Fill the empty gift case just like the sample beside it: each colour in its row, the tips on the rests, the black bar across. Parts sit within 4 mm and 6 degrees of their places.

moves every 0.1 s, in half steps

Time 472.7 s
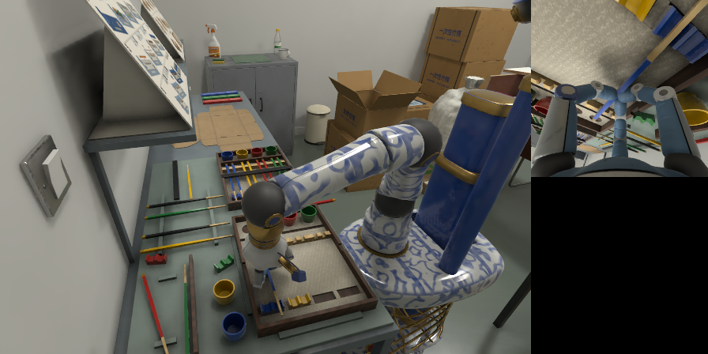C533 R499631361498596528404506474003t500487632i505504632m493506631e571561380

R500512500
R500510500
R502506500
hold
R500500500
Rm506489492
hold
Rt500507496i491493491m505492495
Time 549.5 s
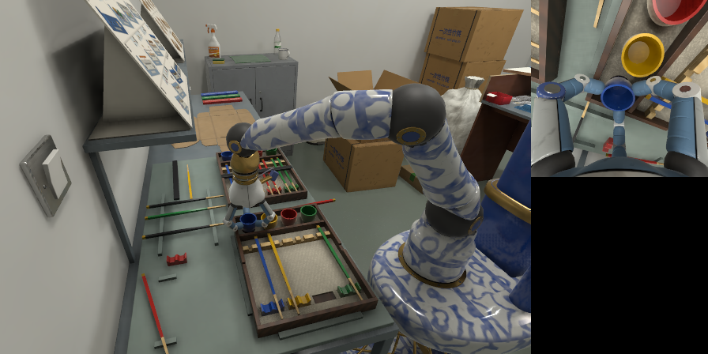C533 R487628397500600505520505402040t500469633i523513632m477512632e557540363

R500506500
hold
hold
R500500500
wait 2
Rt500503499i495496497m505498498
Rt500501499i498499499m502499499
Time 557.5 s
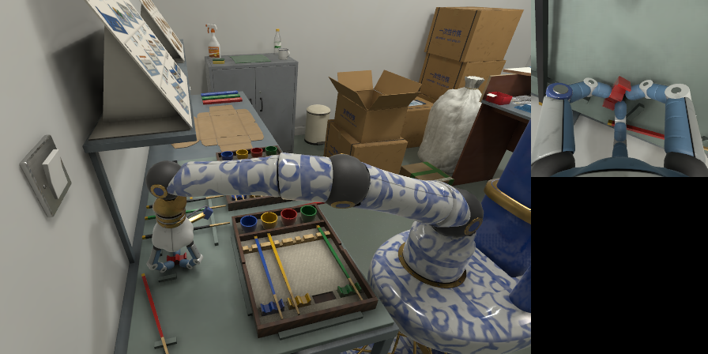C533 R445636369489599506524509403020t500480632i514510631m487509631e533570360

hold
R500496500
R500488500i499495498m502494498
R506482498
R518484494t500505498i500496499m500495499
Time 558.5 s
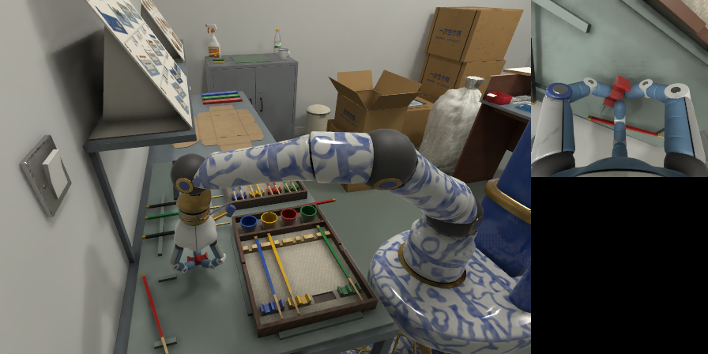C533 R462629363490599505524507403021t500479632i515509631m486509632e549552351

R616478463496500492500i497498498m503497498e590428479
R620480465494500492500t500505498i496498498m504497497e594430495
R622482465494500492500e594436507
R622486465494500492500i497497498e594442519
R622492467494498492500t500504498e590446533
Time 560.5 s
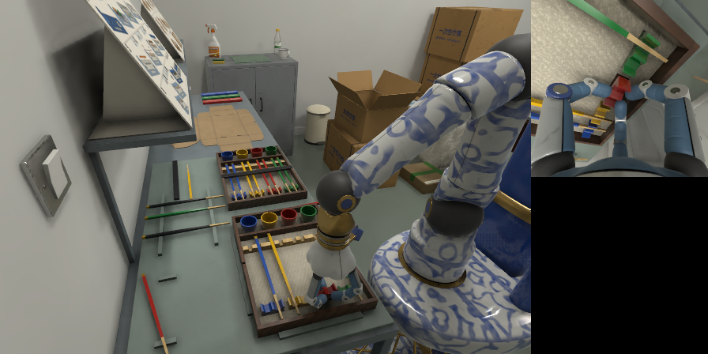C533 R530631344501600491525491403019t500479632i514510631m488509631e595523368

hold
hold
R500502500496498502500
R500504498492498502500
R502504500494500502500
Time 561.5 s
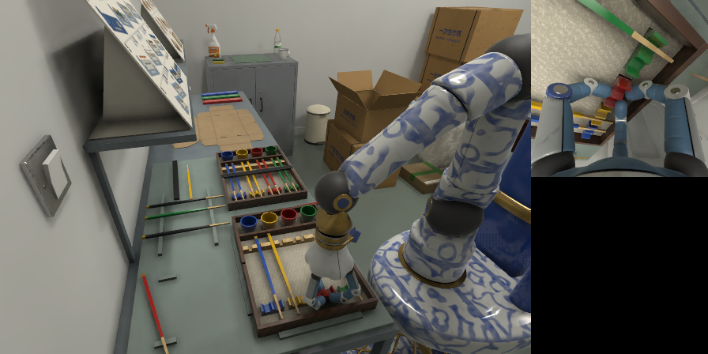C533 R529633344500599488526489404019t500480632i514510631m488510631e594523367

R500502500508500502500t500504499i498497499m501496499
R500502500506500502500
R500502500
hold
Ri500498499m501497499
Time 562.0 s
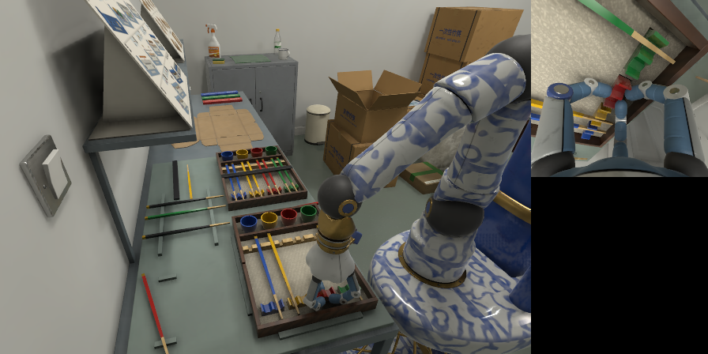C533 R529633344498600492526492404019t500480632i513510631m488510631e594523367

Rt500503499i500498500m500497500
Ri501498500m499498500
Rt500502499
hold
Ri502499500m498498500
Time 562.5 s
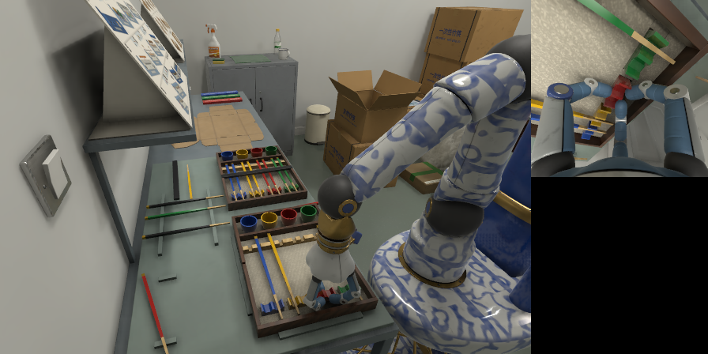C533 R529633344498600492526492404019t500480633i513510631m488510632e594523367

hold
hold
Rt500501500i500499500m500499500
Rt500499500i499500500m501500500
Ri500501500m500501500
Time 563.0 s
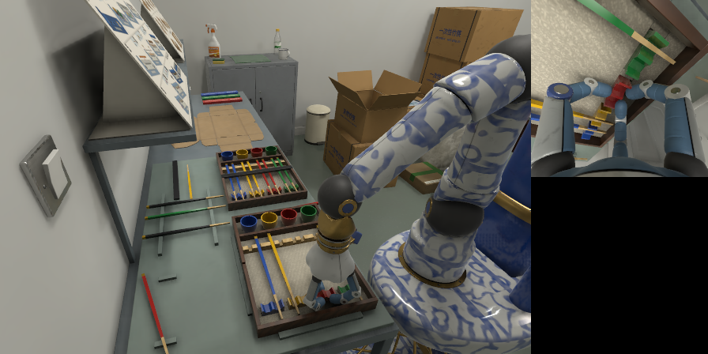C533 R529633344498600492526492404021t500479633i514510632m487510632e594523367

Rt500498500i501501500m498501500
Rt500498500i502501500m497501500
Rt500497500i503501500m497502500
Rt500497499i505502500m494503500
Rt500498500i505502501m494502501
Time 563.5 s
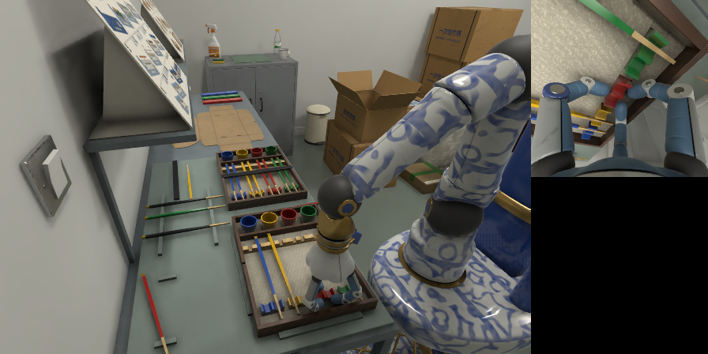C533 R529633344498600492526492404029t500475632i518512632m483513632e594523367

Rt500499500i504501501
hold
Rm498500500
Ri501500500
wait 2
R500496498
R500492498
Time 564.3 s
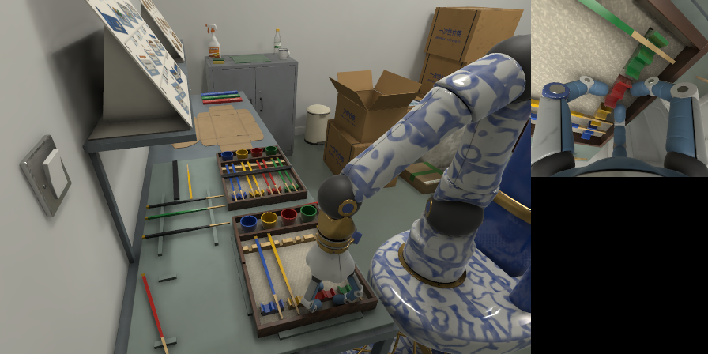C533 R529633344498600492526492404034t500475633i521513632m478513632e594523367

R500488498
R500486500
R500486500
R500488500
hold
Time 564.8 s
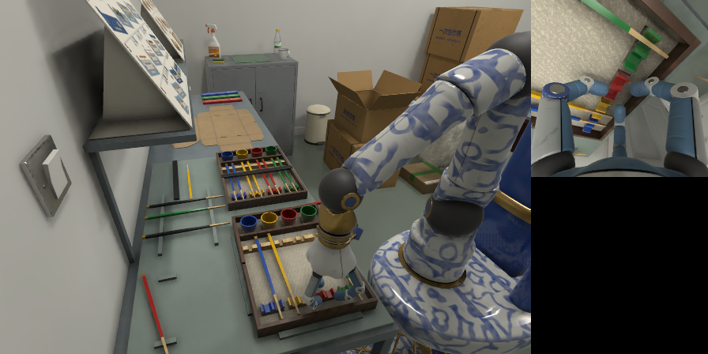C533 R529629344498600492526492404034t500475633i521513632m478513632e596523370

hold
hold
R490492498502504500500t500506500i496497500m504497500
R476486498502510500500
R454486496502520502500m504497500
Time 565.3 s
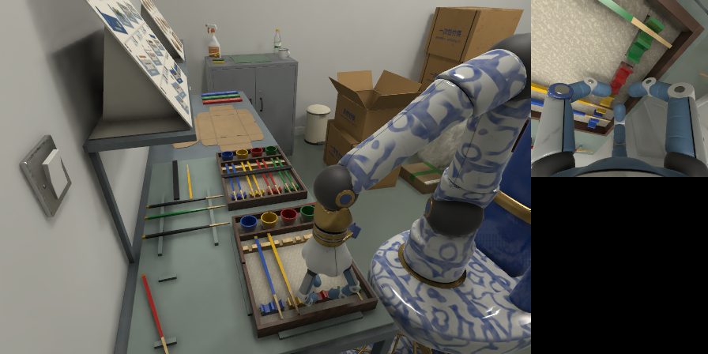C533 R525627344498600493520493402026t500480633i518510632m481511633e595523368

R434488495504528504500t500503500i496498500m504497500
R412490491504536506500t500499499i498499499m502499499e461528424
R396492491504544508500t500502498i496498497m504498497e447540416
R386494491504550508500t500499500i500500501m501500500e435550421
R380498491502552510500t500501499i498499499m502499499e427558431
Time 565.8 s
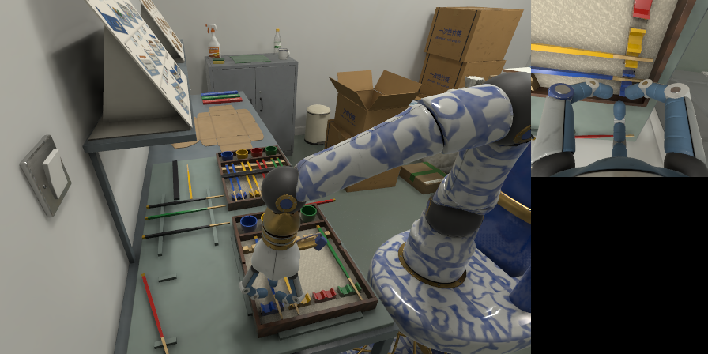C533 R498625341491600499481498402020t500481632i515509632m485509631e582532348

R376502491502552512500t500503499i496498499m504498499e424564443
R376504491500552512500t500500501i500500501m499500500e420572453
R376506491498552514500t500501500i498499499m502499499
R376508491498552516500t500500502i502501502m498501502
R380510491498550516500
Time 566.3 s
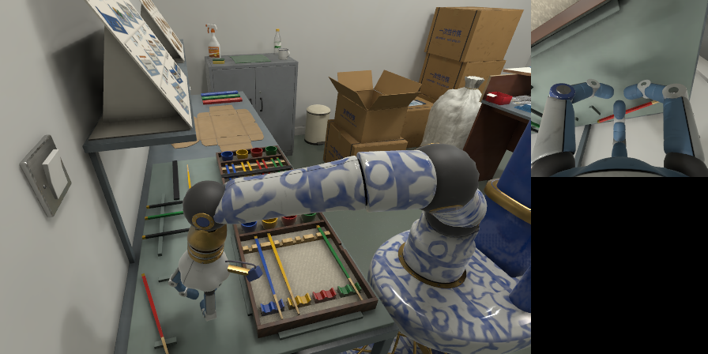C533 R464627338482598506437494422017t500483632i514508632m486508631e559553336

R388512493498546514500t500500501
R406514493496538514500
R424516495496530512500
R446514496496522510500
R464514498498514508500
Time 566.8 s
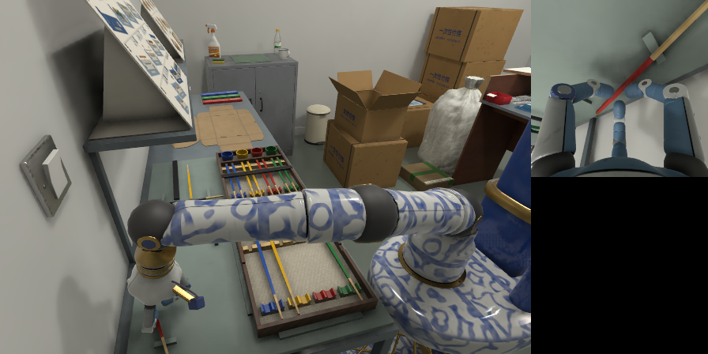C533 R444631337476597511418486444019t500482633i515508633m485509632e540573342

R480510498498508504500
R488506500498504502500
hold
hold
R500500500
R500500500
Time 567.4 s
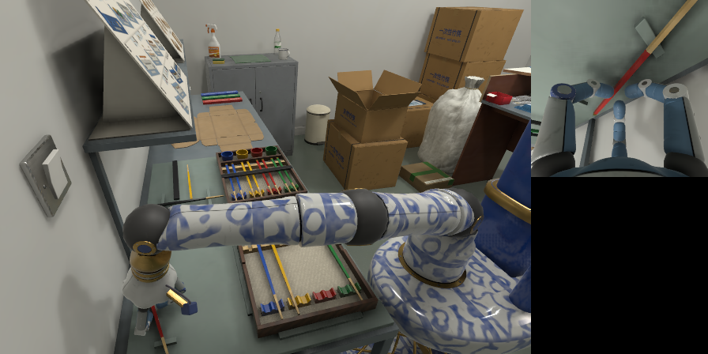C533 R442633336475596511417485446019t500482633i515508633m485509632e537577344

hold
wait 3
R502504498
R502508498500498500500
R502510498
R500512498
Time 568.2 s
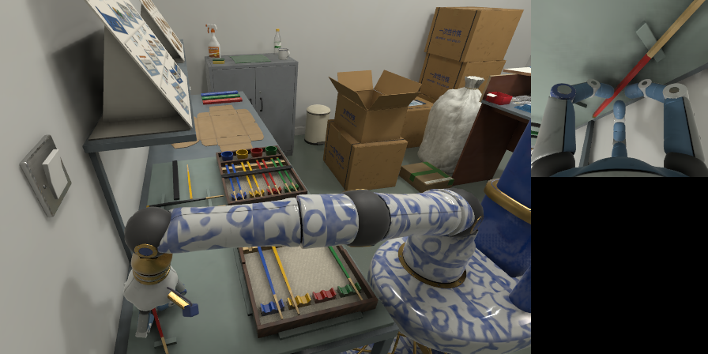C533 R442634336475596510417485446019t500482633i515508633m485509632e538577343

R500510500
R500506500
hold
hold
hold
Rt500506500i496497500m504498500
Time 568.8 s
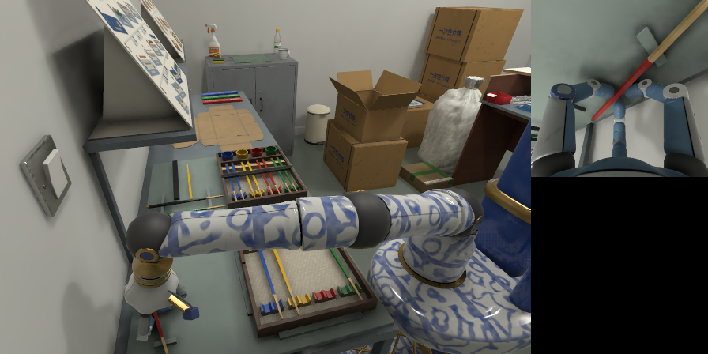C533 R442636336475596510418484446018t500483633i515508633m485509633e538577343

hold
Ri495497500m504497500
Ri495497500m504497500
Rt500502498i497498498m503498498
Rt500507495i492495493m508495494
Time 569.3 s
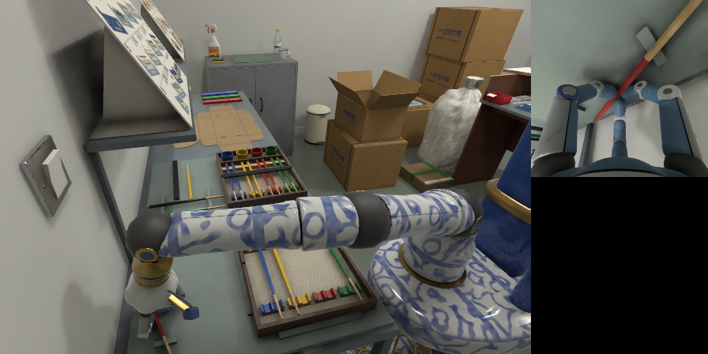C533 R442636336475596510418484446008t500487633i510506633m490506632e538577343

Rt500511492i489493489m511493490
Rt500511492i489493490m510492491
Rt500512492i491492492m508491493
Rt500511493m506491494
Ri492492493
Rm506490494
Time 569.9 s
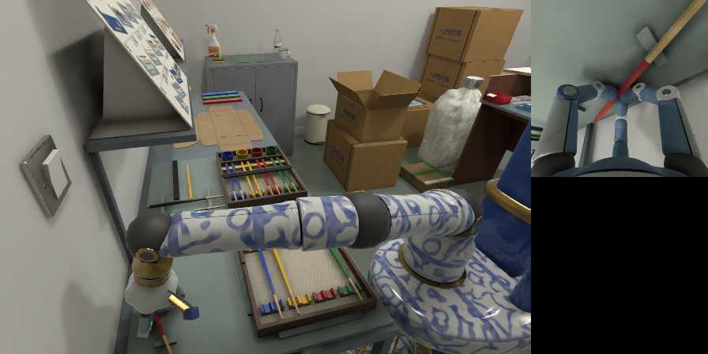C533 R442636336475596510417485446003t500489632i507505630m494507630e538577343

hold
R502494500
R502484502
R510476504500502498500i492491493m505489494
R526476510500504498500e526472480
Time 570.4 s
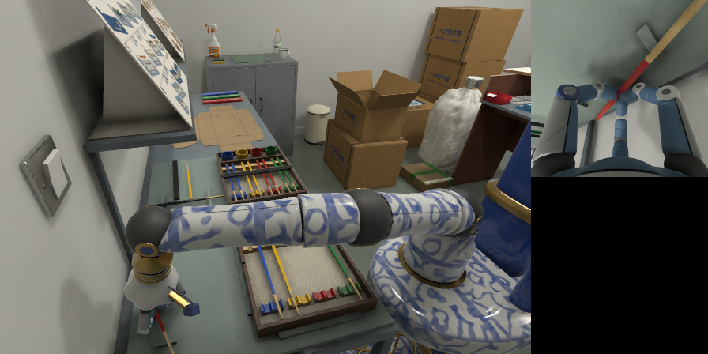C533 R443633336476596510417485446003t500488632i507505631m495506630e538575343

R548476516502506500500
R570476525502510500500
R592482535502512498500
R610484541504514496500
R620486543506516496500t500512492i493491493m504489494e596434473
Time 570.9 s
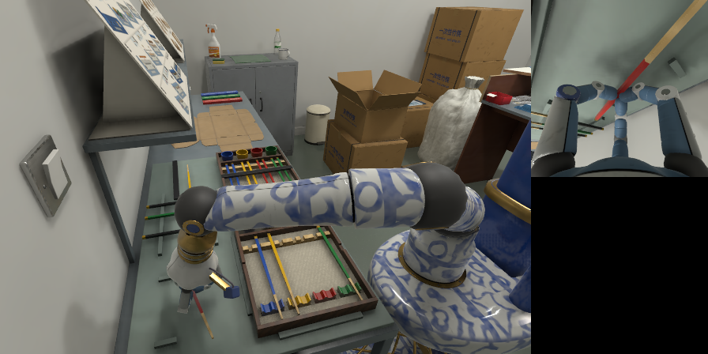C533 R463627344477596514412485454003t500488632i507505631m494506630e558556333

R622490545506516496500e596442479
R622494545506518496500e594446489
R622496545506518496500e592452497
R620498545506516496500e590460501
R618502543504516496500t500512491i494491493m503488494e586468505
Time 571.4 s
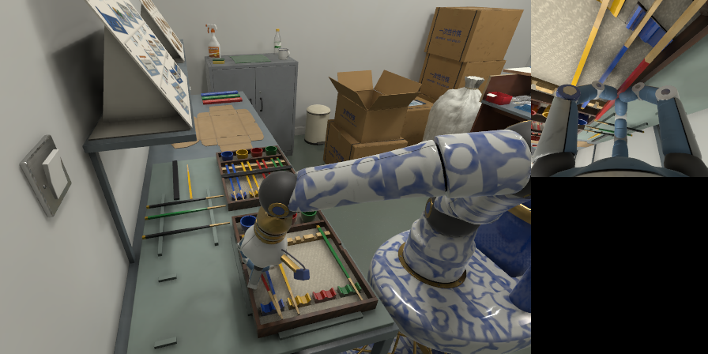C533 R497626357481596520406488467003t500488632i507505631m494506631e585541331

R606506539504516496500
R588508533506514496500
R566510525506510498500
R546510518504506498500
R528510512502504498500i495491494m502488495
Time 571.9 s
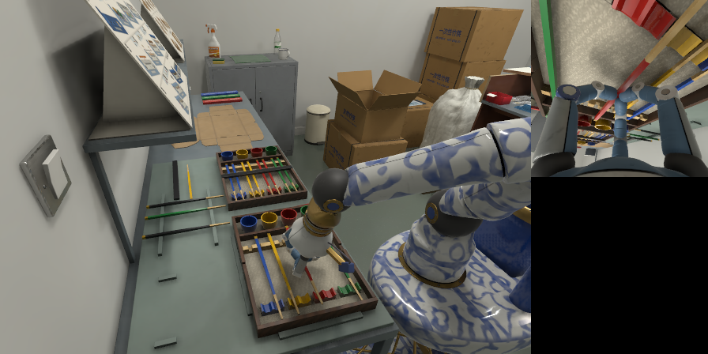C533 R519628365484596524403490477003t500488632i507504631m494506631e602537333

R514508506
R506506502502502498500
hold
R500500500
hold
hold
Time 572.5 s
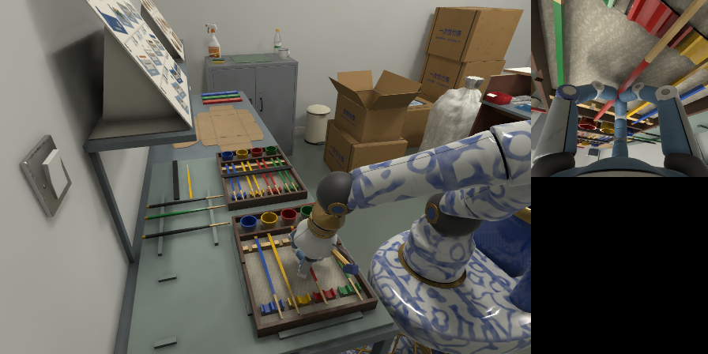C533 R521629366485596525403491478003t500488632i507504631m494506631e602537333

hold
hold
Rt500513490i496490494m501489495
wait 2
R496504500500498498500
R492508500502498494500
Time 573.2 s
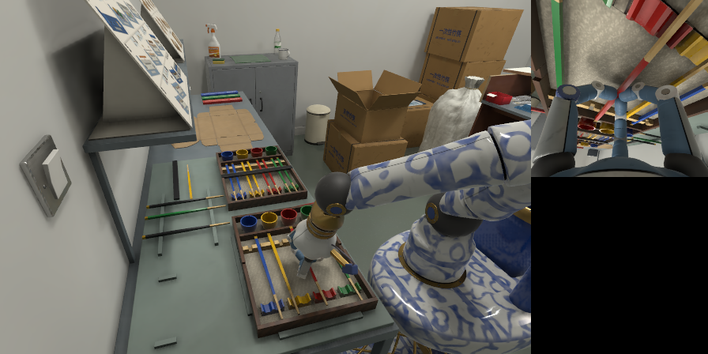C533 R520630366486596526403492477003t500488632i507504631m494506631e601537333

R494512502
R498512500
R500510500
R500506500
R500504500
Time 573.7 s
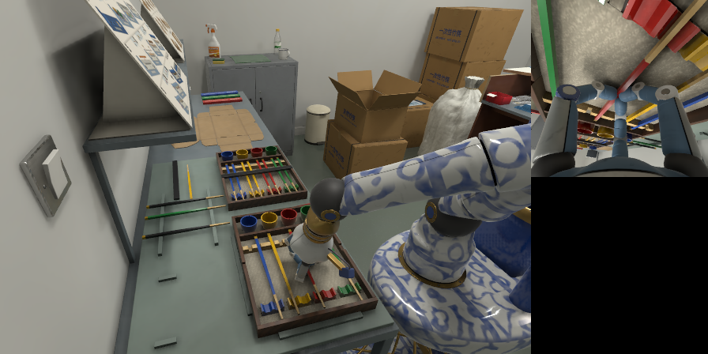C533 R520633366488596526403494477003t500488632i507504631m494506630e599538332

hold
hold
R500500500
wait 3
Rt500512491i496492495m501491497
Rt500505497i498496498m501497499
Rt500499500i501500500m499500500
Rt500499500i501500500m499501500
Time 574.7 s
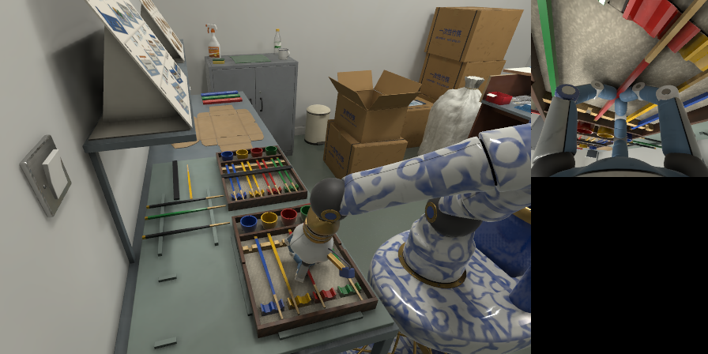C533 R520633366487596526403494477005t500486633i507505631m494506631e599538332

Rt500498500i502501500m498501500
Rt500498500i502501500m498501500
Rt500496499i505502500m496502500
Rt500496500i507503501m494502501
Rt500498500
Ri503502501m496501501
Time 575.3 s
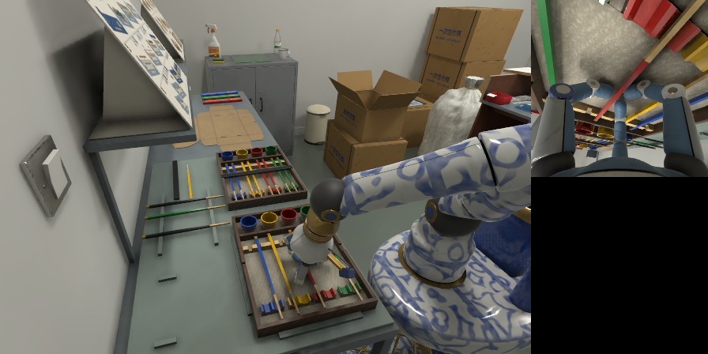C533 R520633366487596526403494477015t500482632i513508632m489508631e599538332

Rt500501500m497500501
Rm498500501
Ri501500501
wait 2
R500488500i502501501
R500478502
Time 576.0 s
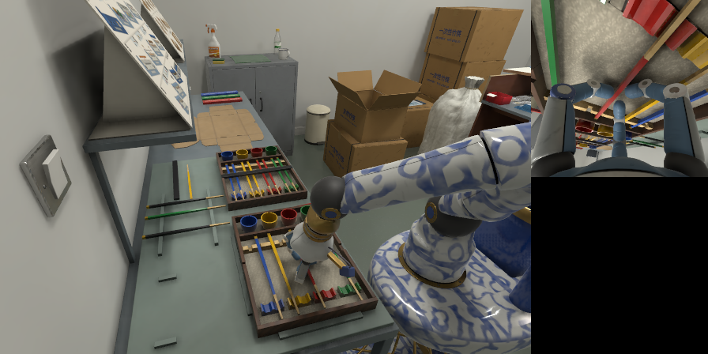C533 R520631366487596526403493477019t500483632i515509633m485508632e599538332

R502476512498506502500i501500500
R504476524496516504500i499500500
R510476542492528508500
R516478558490538510500i499500500
R521482576486550512500
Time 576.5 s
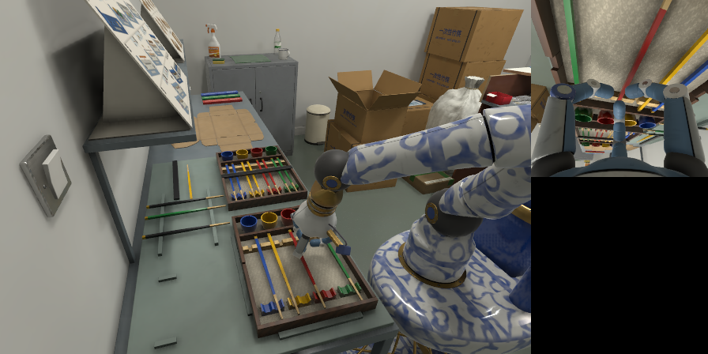C533 R522625377487597522401486502019t500483632i515509633m485508632e601535336

R523484588482560514500
R525488598482566514500
R527492600482568512500
R525496600480568510500
R525500600480568510500
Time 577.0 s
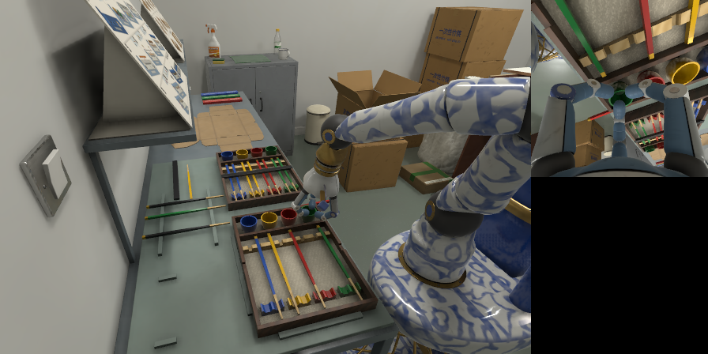C533 R529622405486598511425482563019t500483632i515509633m485508632e594531345

R525504598482566508500
R523508590484562506500
R517514576486552504500
R512518560488542504500
R510518542492530502500
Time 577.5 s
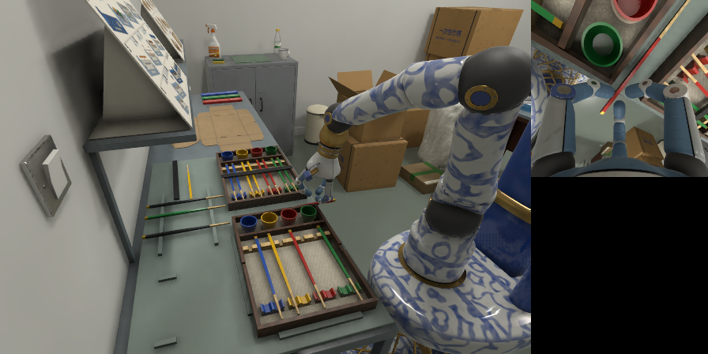C533 R534626426484599503466492594019t500483632i515509633m485508632e584527362

R506516528496520502500
R502514514498510502500
R500510506
R500506502
R500502500500500500500
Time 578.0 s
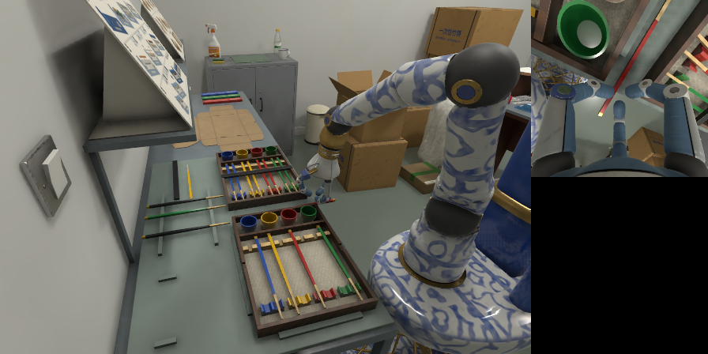C533 R535629429484599503472493596019t500483632i515509633m485508632e582526367

hold
hold
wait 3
R498506504502502498500
R496512506
R498518504
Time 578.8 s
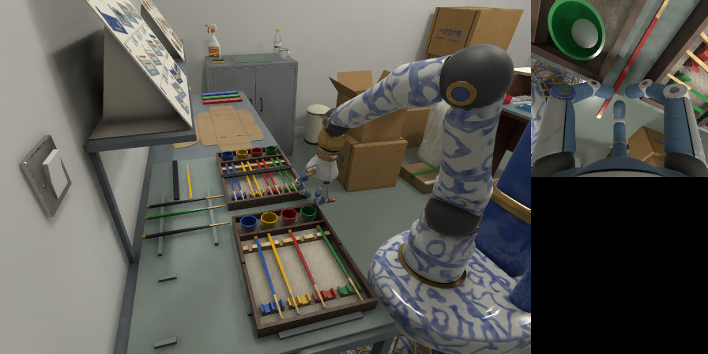C533 R534631429485599503473492596019t500483632i515509633m485508632e580527368

R500522502
R500524500
R500522500
R500516500
R500510500
